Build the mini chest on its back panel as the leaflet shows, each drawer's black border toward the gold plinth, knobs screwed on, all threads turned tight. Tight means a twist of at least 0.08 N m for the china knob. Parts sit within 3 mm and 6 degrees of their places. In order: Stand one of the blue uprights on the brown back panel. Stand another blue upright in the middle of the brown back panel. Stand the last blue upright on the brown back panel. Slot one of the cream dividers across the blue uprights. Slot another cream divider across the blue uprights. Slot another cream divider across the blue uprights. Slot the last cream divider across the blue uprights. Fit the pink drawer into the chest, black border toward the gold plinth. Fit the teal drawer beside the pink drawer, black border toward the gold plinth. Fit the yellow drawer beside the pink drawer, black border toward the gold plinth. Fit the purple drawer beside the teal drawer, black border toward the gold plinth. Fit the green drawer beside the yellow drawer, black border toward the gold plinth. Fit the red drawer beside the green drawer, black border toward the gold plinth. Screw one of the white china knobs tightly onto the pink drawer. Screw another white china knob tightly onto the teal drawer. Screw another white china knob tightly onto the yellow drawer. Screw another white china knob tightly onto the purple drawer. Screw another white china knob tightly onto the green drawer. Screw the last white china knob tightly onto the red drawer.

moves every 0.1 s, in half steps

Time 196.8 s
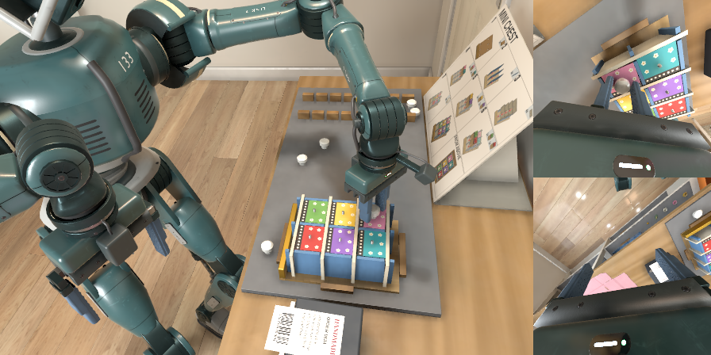C544 R442618327499600500560500580110e376575293 L535657383499600501428500430031e519586454

L500500500500382500500
L500500498500382500500
L500500498500382500500
L500498500500382500500
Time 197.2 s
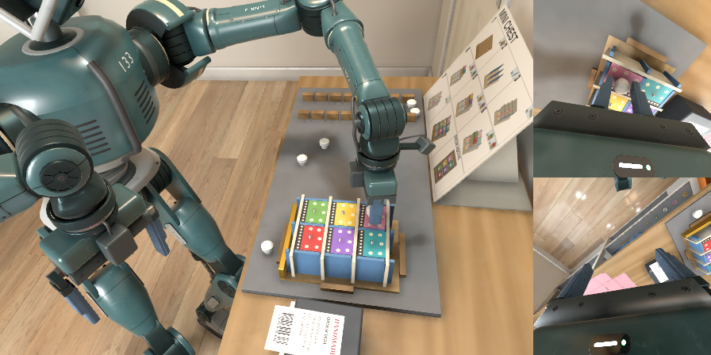C544 R442618327499600500560500580110e376576293 L535657383499600500509500400031e519584453

L500500502500382500500
L500500502500382500500e498488498
L500500500500390500485
L500500498500432500500
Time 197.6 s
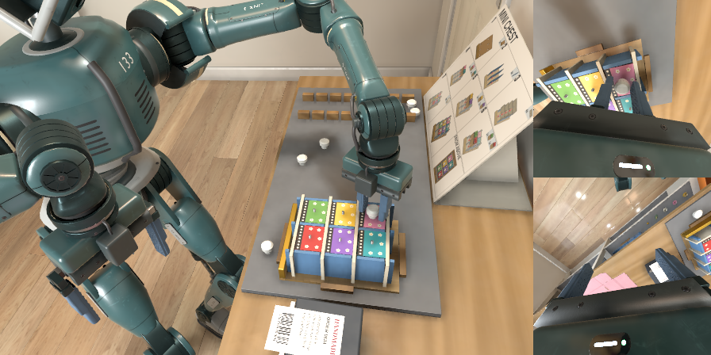C544 R442618327499600500560500580110e376576293 L535657383500600500582500443028e519582453

L500500500498476500500
hold
L500500500500508500500
L500500500502550500500
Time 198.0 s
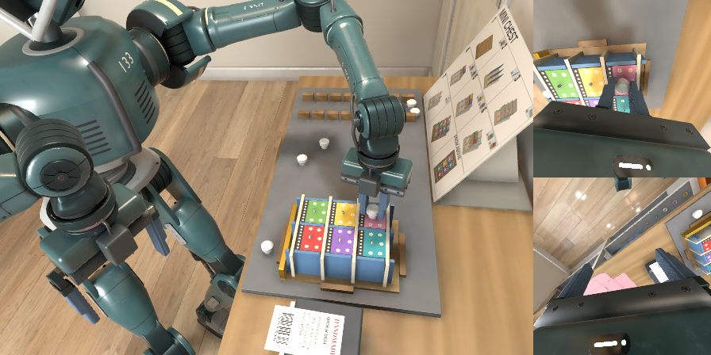C544 R442618327499600500560500580110e376576293 L535657383500600500587500450024e519582453

L500500500500594500490
L500500500500614500500
L500500500500618500500e500502502
L500502500500618500500
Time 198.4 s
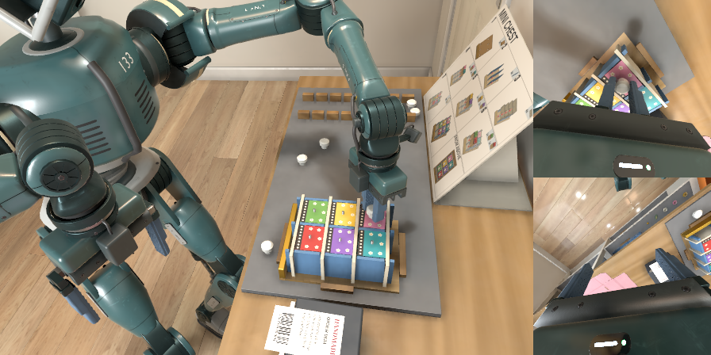C544 R442618327499600500560500580110e376575293 L535657383499600500526500403023e519584454

L500502500500618500500
L500500500500618500500
L500500500500618500500
L500502500500618500500
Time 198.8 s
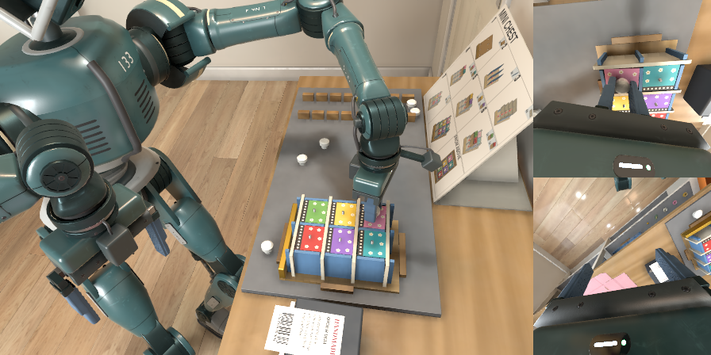C544 R442618327499600500560500580110e376575293 L535657383499600501441500419023e519586454

L500502500500618500500e500502500
L500502500500618500500
L500502500500618498500
L500502500500618500500
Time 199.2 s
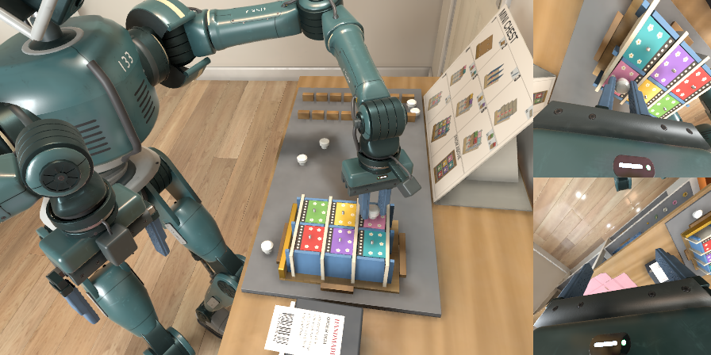C544 R442618327499600500560500580110e376575293 L535657383500600501400500495023e519587454

L500502500500618500500
L500502500500618500500e500502500
L500502500500618500500
L500502500500618500500
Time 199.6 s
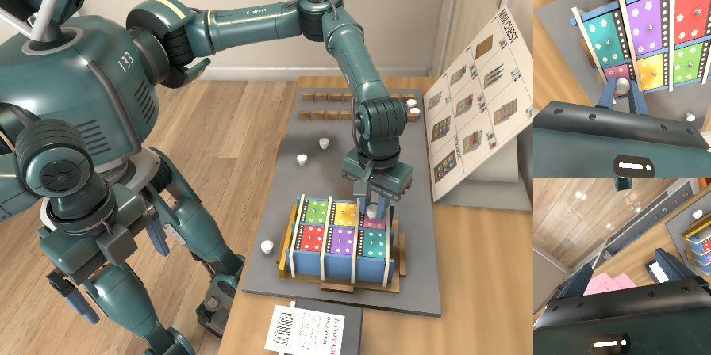C544 R442618327499600500560500580110e376576293 L535657383500600501433499574023e519588454

L500502500500618500500
L500502500498618500500
L500502500498620500500e500498502
L500502500500620500500
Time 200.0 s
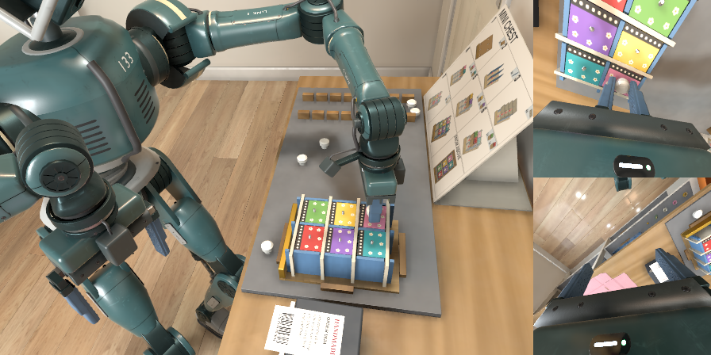C544 R442618327499600500560500580110e376575293 L535657383500600500515500599024e519589455

L498502500500616498500
L500502500500600498500
L500500500500582500500
L500500500500560500500
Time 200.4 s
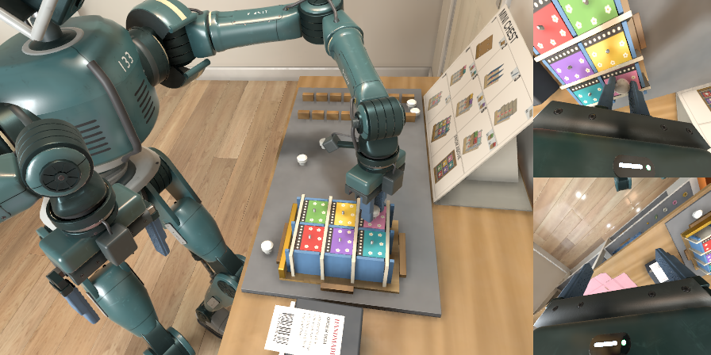C544 R442618327499600500560500580110e376575293 L535657383500600500577500563024e520589455

L500500500500540500500
L500500500500526500500
L500500498500518500500
L500500498500512500500
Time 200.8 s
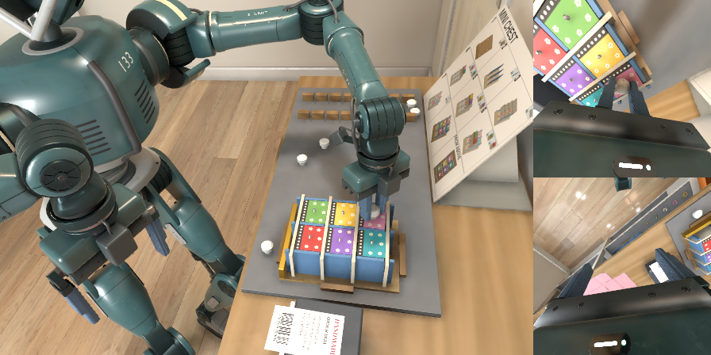C544 R442618327499600500560500580110e376575293 L535657383500600500589500546024e520590455

L500500500500508500500
hold
hold
L500500500500502500510
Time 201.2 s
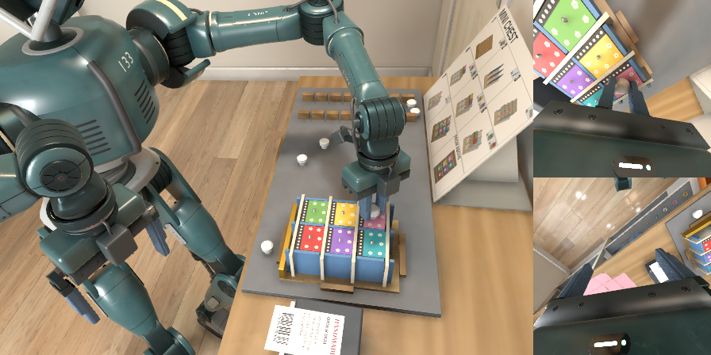C544 R442618327499600500560500580110e376575293 L535657383500600500590500543023e520590455

L500500500500502500508
hold
hold
L500498500
L500488500
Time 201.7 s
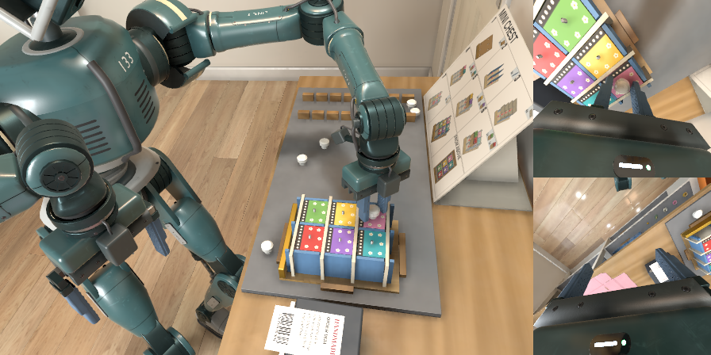C544 R442618327499600500560500580110e376575293 L535657383500600500591500543031e520590455

L500474500500500500506
L498460500
L496452501500496500500
L492466499500482500500
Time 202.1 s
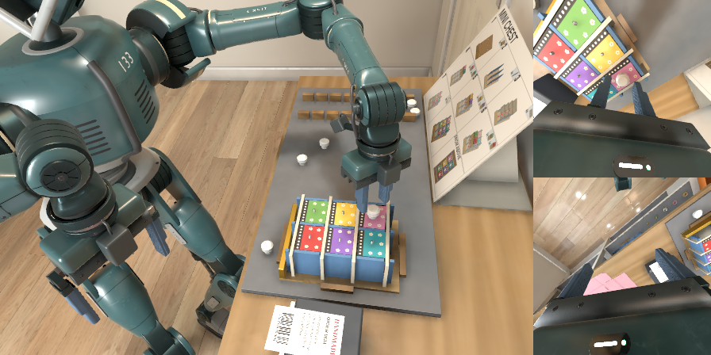C544 R442618327499600500560500580110e376575293 L534649383500600500590500544037e519587456

L484486498500464500500
L472498500500440502500e498486502
L464500499500418502500
L457500497500406500500
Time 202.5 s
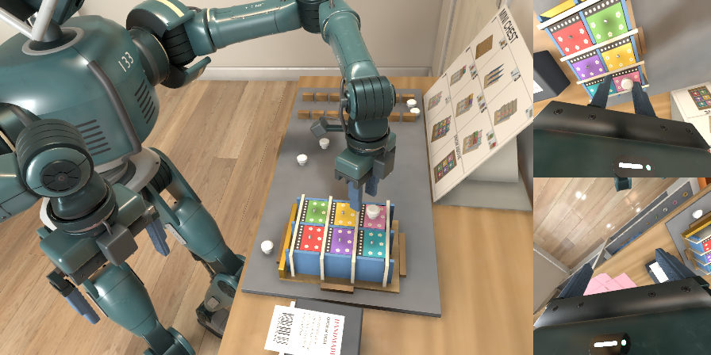C544 R442618327499600500560500580110e376575293 L529647383500600500564500577037e519584456

L455500498500400500500
L453500498500398500500
L454500500500398502500
L453500498500400502500e498486496
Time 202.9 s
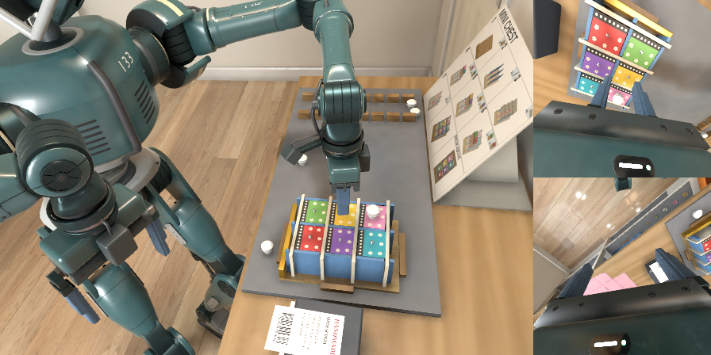C544 R442618327499600500560500580110e376575293 L519647382500600500493500600037e519583456

L455500498500400500500
L455500498500398500500
L454502500498398502500
L454500500498400502500
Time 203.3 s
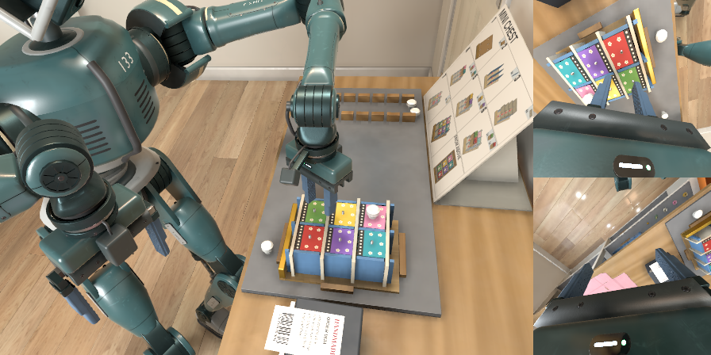C544 R442618327499600500560500580110e376576293 L509647382500600500426500568037e518580455

L455500498500400500500e497484488
L455500496500398500500e494478483
L453500498500398502500
L454500500500398502500
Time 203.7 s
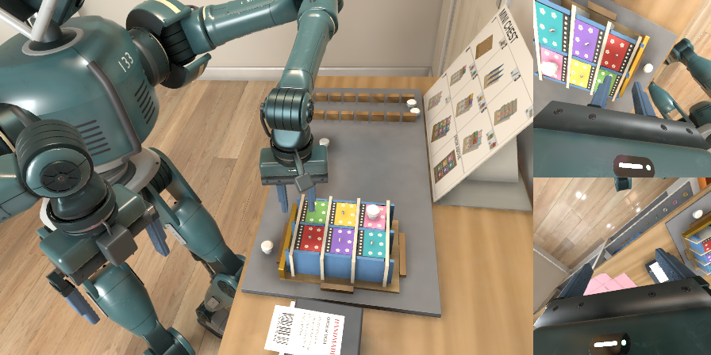C544 R442618327499600500560500580110e376576293 L499647381500600500400500498037e517577452

L455500498500398500500
L455500498500400500500
L455500498500402502500
L458500499500408502500e492480481
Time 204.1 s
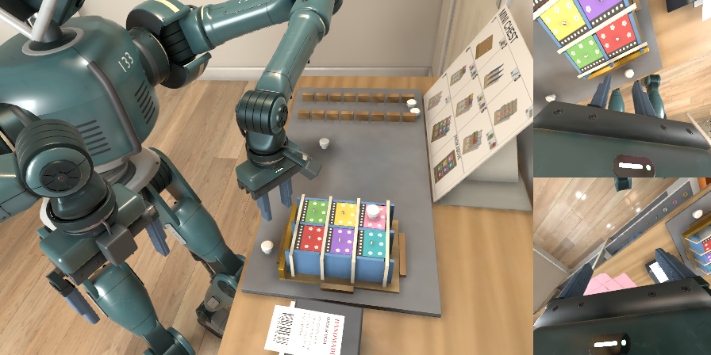C544 R442618327499600500560500580110e376576293 L489647381500600500428500430037e516574448

L464502499500420500500
L476510499500444500500
L488522500500470500500
L496546501500488500500
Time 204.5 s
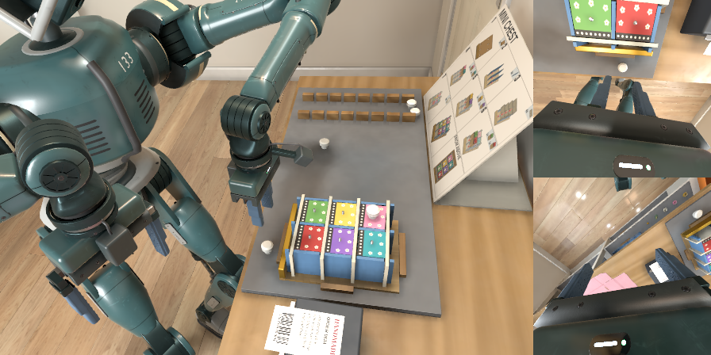C544 R442618327499600500560500580110e376575293 L483649380500600500464500407037e515572444

L498568500
L500576500
L500570500
L500550500
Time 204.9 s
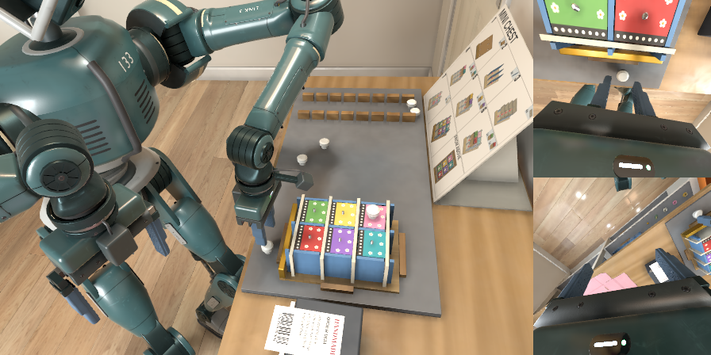C544 R442618327499600500560500580110e376576293 L483665381500600500466500406037e516580441

L500526500
L502510500
hold
L500500500
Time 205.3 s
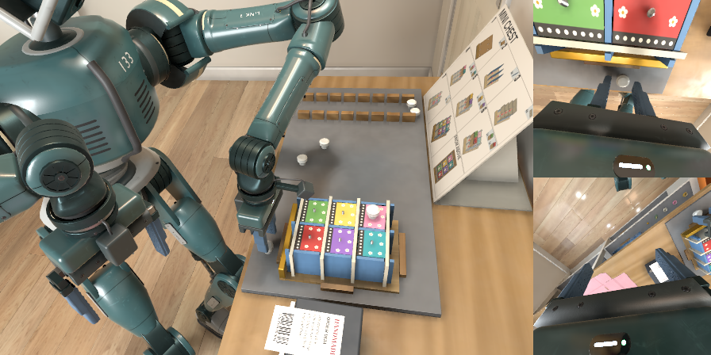C544 R442618327499600500560500580110e376576293 L483668381500600500465500406037e516583440

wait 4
L498504498
L496510499
L496520499
L498528498
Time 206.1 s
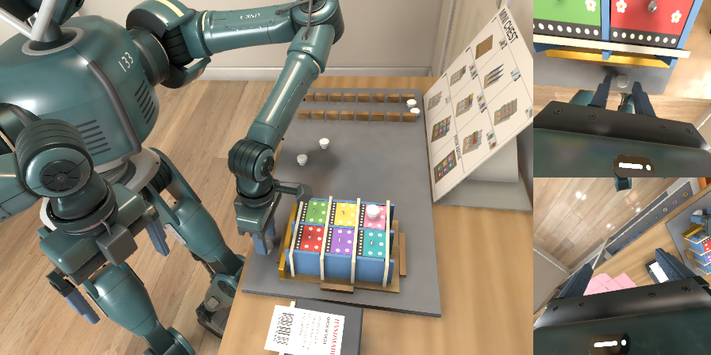C544 R442618327499600500560500580110e376576293 L482670380500600500465500406037e516584439

L500524500
L500514500e499502496
L502504500e500496500
Le500498500
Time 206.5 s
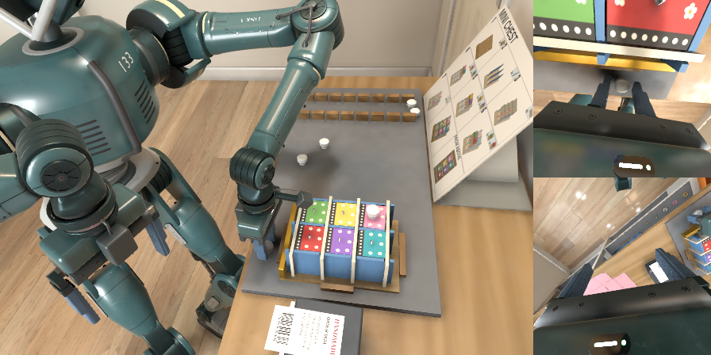C544 R442618327499600500560500580110e376576293 L482674380500600500465500406037e516585438

L500500500
L500502500500498500479
hold
L500500500
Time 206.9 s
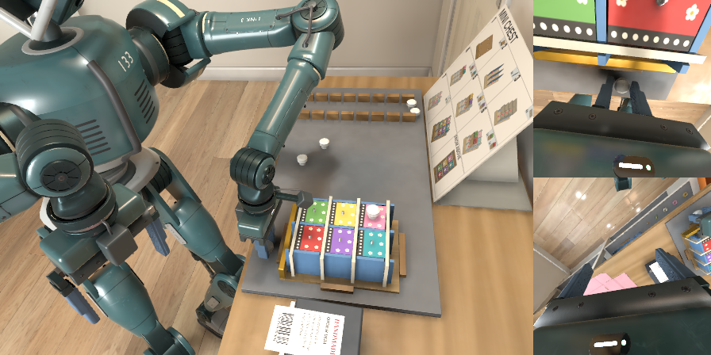C544 R442618327499600500560500580110e376575293 L482674380500600500466500406030e516585438

hold
hold
hold
L500490500
L500476500500502500490
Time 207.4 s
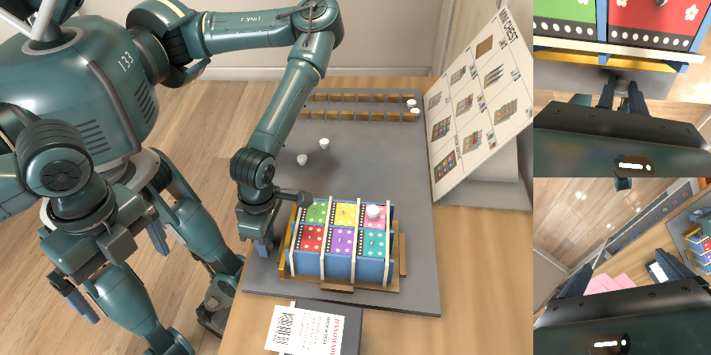C544 R442618327499600500560500580110e376575293 L482674380500600500466500406024e516585438

L500446500
L500420500
L498404500
L498402500e493446523
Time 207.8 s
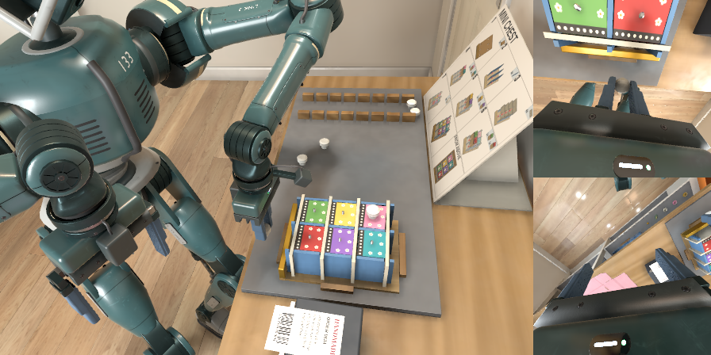C544 R442618327499600500560500580110e376575293 L482658380500600500466500406023e516577442

L502420500500498502500e493456521
L506444499500492502500
L521470493502476500500
L543490489502456500500
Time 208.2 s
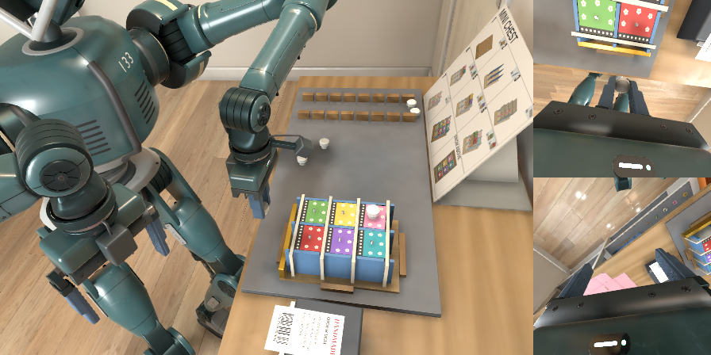C544 R442618327499600500560500580110e376576293 L484644380500600500474500404023e515570445

L566498482500432500500
L582500478498414500500
L590500475498404500500
L593500472500402498500
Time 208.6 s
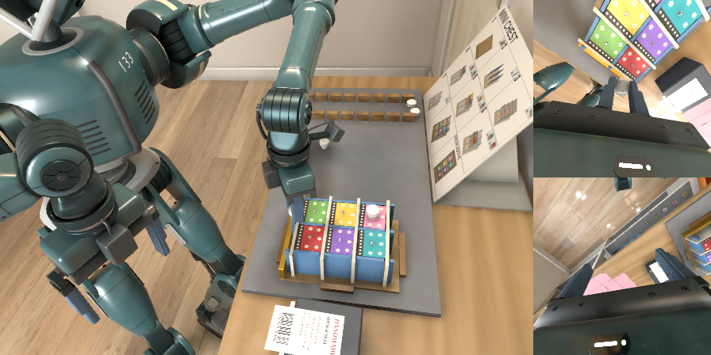C544 R442618327499600500560500580110e376576293 L498644376499600500525500403023e515571446

L595500472500402498500e496498482
L593500472500402500500e495498478
L590498475498406500500
L582500478500414498500
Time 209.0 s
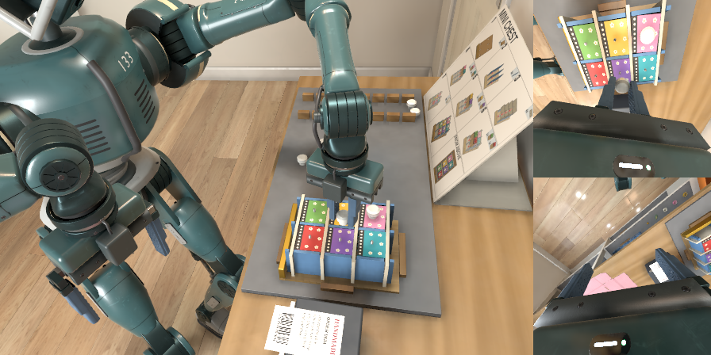C544 R442618327499600500560500580110e376575293 L519644370499600500584501446023e514571442

L562504484500434498500
L541510489500456500500
L519526494498478500500
L506542497
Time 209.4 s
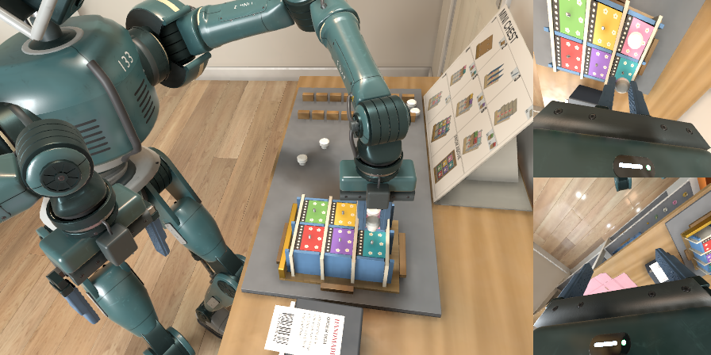C544 R442618327499600500560500580110e376575293 L531647367500600500599500488023e514574437

L500538500
L500526500
L500512500
hold
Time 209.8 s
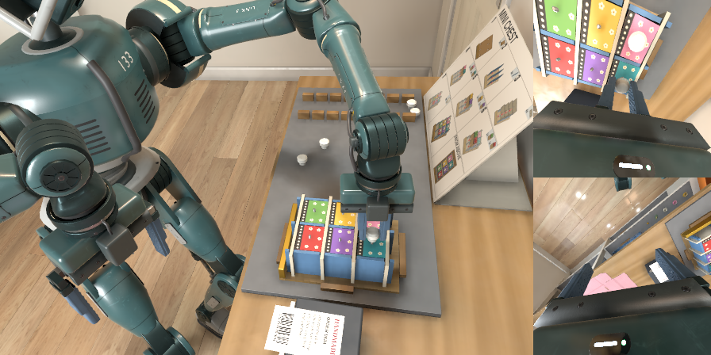C544 R442618327499600500560500580110e376575293 L531653367500600499599500488023e515577437

hold
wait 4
L500502500
L500506500
L500506500
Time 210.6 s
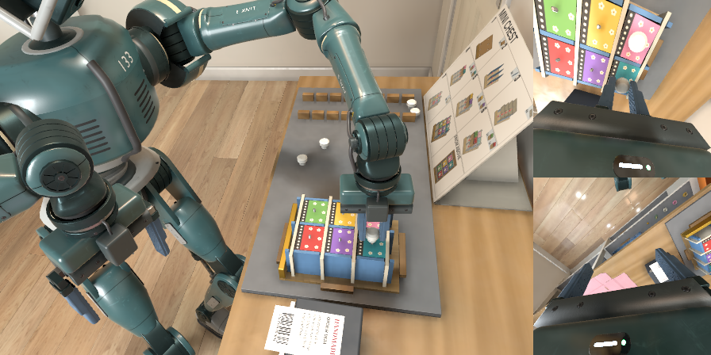C544 R442618327499600500560500580110e376575293 L531654367500600499599500488023e515578437

L500506500
L500508500
L500510500
L500508500
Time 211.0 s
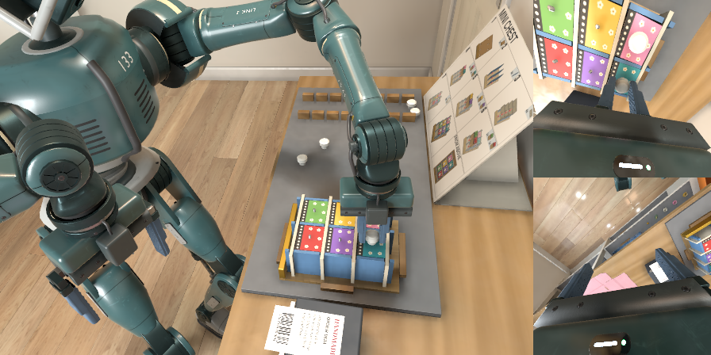C544 R442618327499600500560500580110e376575293 L531655367500600499599500488023e515578437

L500504500500508500500
L500504500500548498500
L500504500500592498500
L500504500500614498500
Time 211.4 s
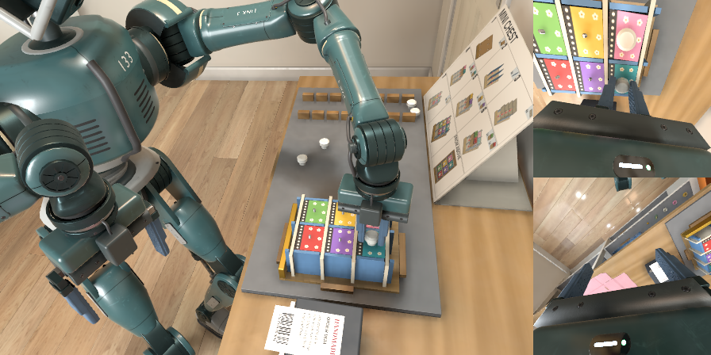C544 R442618327499600500560500580110e376575293 L531656367500600500589500454023e515580437

L500504500500618498500
L500504500500618498500
L502504500500618498500
L502504500500618498500e502508500
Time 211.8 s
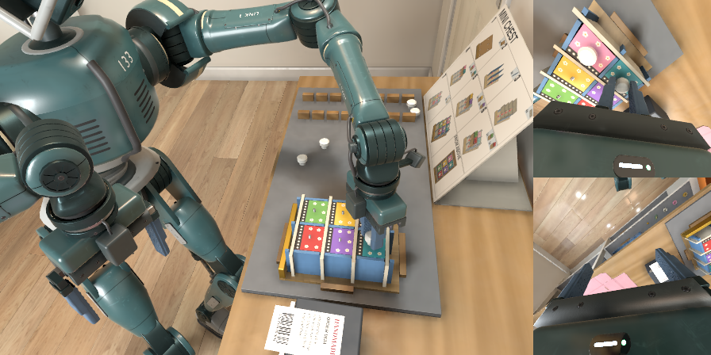C544 R442618327499600500560500580110e376575293 L531656367500600500522500402023e516583438

L500504500500618498500
L500504500499618496500
L500504500498618498500
L500504500500620498500
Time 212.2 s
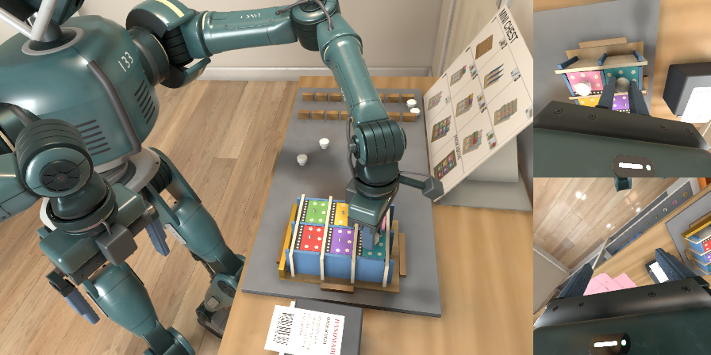C544 R442618327499600500560500580110e376575293 L531656367500600499439500421023e516584438

L500504500500620498500
L500504500500618498500e502508502
L500504500500618498500
L500504500500618498500
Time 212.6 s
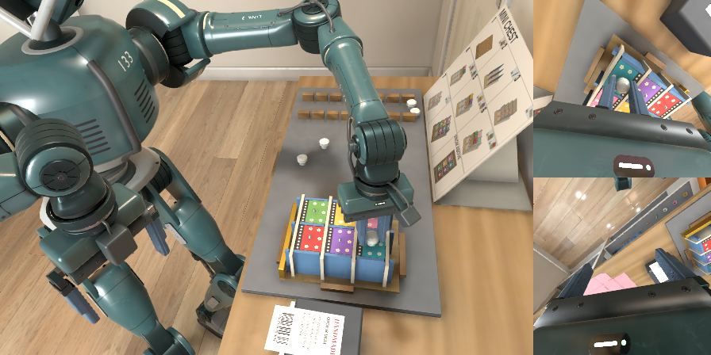C544 R442618327499600500560500580110e376575293 L531656367500600499400500498023e517586439

L500504500500618500500
L500504500500620500500
L500504498500620498500e500502498
L500504498500618498500
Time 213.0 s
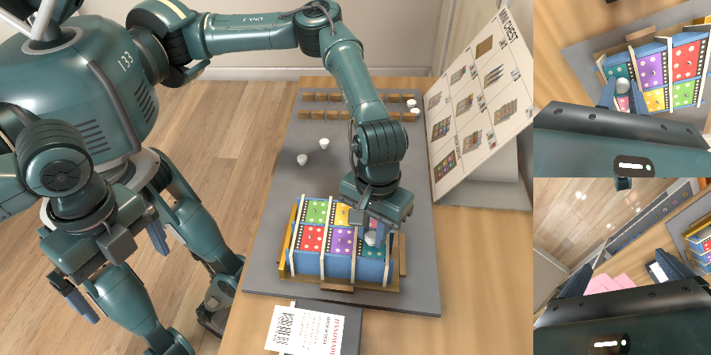C544 R442618327499600500560500580110e376575293 L531656367499600500435500576023e517588439

L500504500500618498500
L500504500498618498500
L500504500498620498500
L500504498500620498500
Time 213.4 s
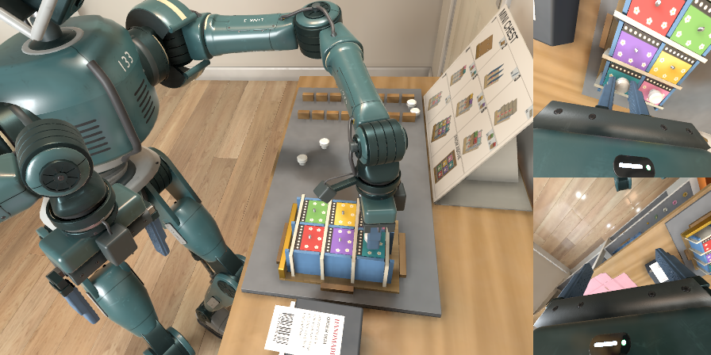C544 R442618327499600500560500580110e376575293 L531656367500600500506500600023e517589439

L500504498500618498500
L500504498500618498500
L500504500500610500500e500498498
L500504500500570500500
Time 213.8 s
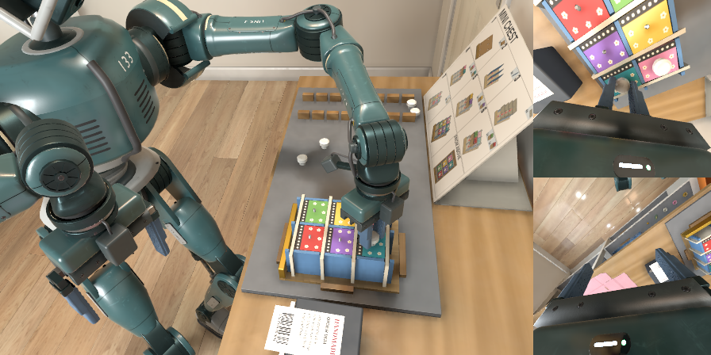C544 R442618327499600500560500580110e376575293 L531656367500600500580500560023e517590439

L498504500500526500500
hold
hold
L500504500500502500510
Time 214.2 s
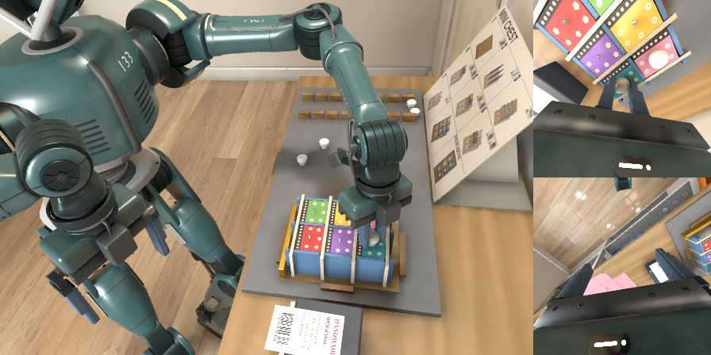C544 R442618327499600500560500580110e376575293 L531656367500600500591500542023e517589439

L500504500500500500508
L500502500498500500500
hold
L500500500500474500500
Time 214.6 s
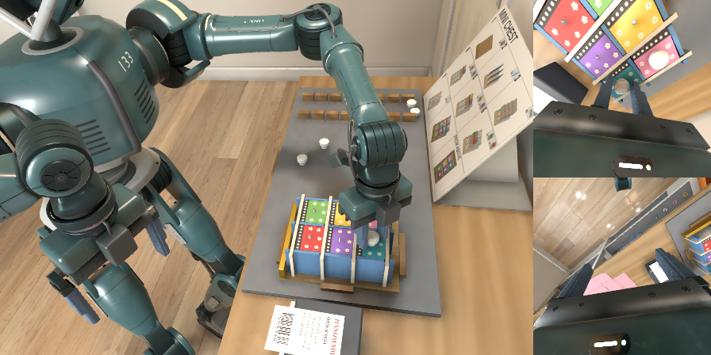C544 R442618327499600500560500580110e376575293 L531656367500600499591500541031e517590439

L500500498500426502500
L500500498500394502500
L500500500500384502500
L500500500500382502500
